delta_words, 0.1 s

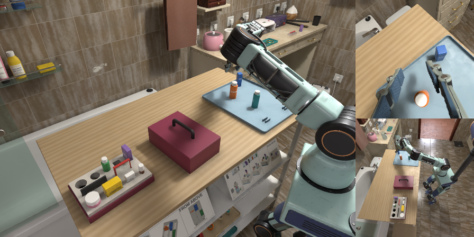R 275 551 1182, -14 84 53, 97 1 24, 52. Base. Camera 706, -2 60 80, 100 3 0

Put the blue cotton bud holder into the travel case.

R right 36 down 7 away 38 tipaway 1 cw 2
